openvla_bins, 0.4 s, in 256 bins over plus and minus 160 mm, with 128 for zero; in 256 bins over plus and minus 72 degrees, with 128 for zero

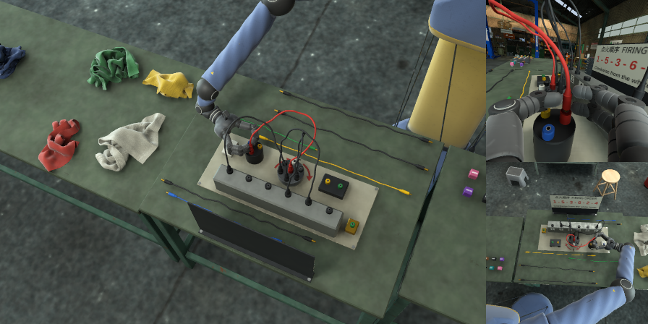R 32 -59 1893, 70 63 -33, -71 63 -31, 14, tips 0 -19 159, 15 18 160, -15 18 160. Base. Camera 2623, -9 -47 -88

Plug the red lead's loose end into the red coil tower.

128 127 124 131 125 129 23 128 128 128 128 128 128 128 128 128 128 128 128
